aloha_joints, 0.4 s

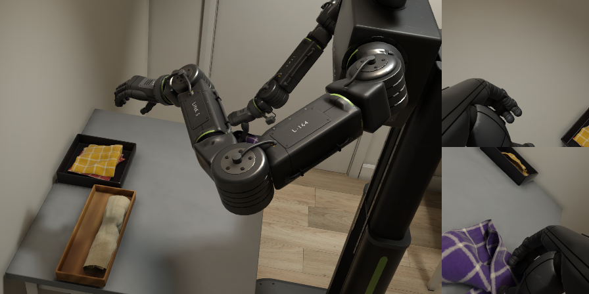R joints 2 59 -63 95 -27 -25 95, 332 -294 26, 3 6 -100, 99 13 4, 25, tips 13 21 104, 18 59 105, 3 58 105, -10 59 102, -24 61 92. L joints 64 46 -79 117 19 -55 73, 558 79 369, 33 -22 -92, -90 22 -37, 35, tips 13 -15 104, 18 -63 105, 3 -63 105, -11 -64 102, -23 -65 92. Torso joints 918. Base. Camera 286 1093 1111, 5 -78 -63, -98 -15 11
[1.113, 0.809, -1.374, 2.036, 0.340, -0.957, 1.271, 0.44, 0.013, -0.015, 0.104, 0.018, -0.063, 0.105, 0.003, -0.063, 0.105, -0.011, -0.064, 0.102, -0.023, -0.065, 0.092, 0.034, 1.031, -1.098, 1.659, -0.465, -0.441, 1.659, 0.31, 0.013, 0.021, 0.104, 0.018, 0.059, 0.105, 0.003, 0.058, 0.105, -0.010, 0.059, 0.102, -0.024, 0.061, 0.092, 0.918, 0.000, 0.000, 0.000]

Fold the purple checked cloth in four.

[1.113, 0.809, -1.374, 2.036, 0.340, -0.956, 1.271, 0.44, 0.013, -0.015, 0.104, 0.018, -0.063, 0.105, 0.003, -0.063, 0.105, -0.011, -0.064, 0.102, -0.023, -0.065, 0.092, 0.029, 1.014, -1.091, 1.634, -0.480, -0.429, 1.665, 0.32, 0.013, 0.020, 0.105, 0.018, 0.059, 0.105, 0.003, 0.059, 0.105, -0.010, 0.059, 0.102, -0.024, 0.061, 0.092, 0.918, 0.000, 0.000, 0.000]
